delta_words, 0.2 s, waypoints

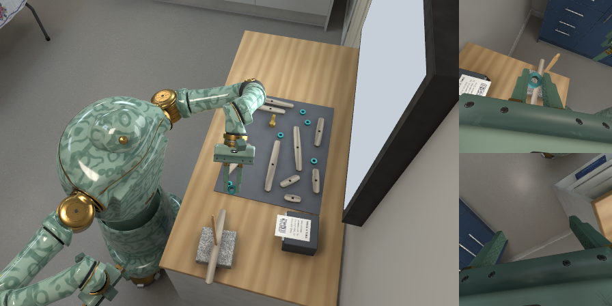R -360 1118 242, 0 100 0, 57 0 82, 110. L -3 918 485, -8 65 -75, -99 0 11, 22. Base. Camera 1239, -1 84 55, 100 1 0

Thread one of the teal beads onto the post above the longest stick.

R right 0 tipaway 0 L left 31 up 8 near 42 cw 3 close 22 B500500500
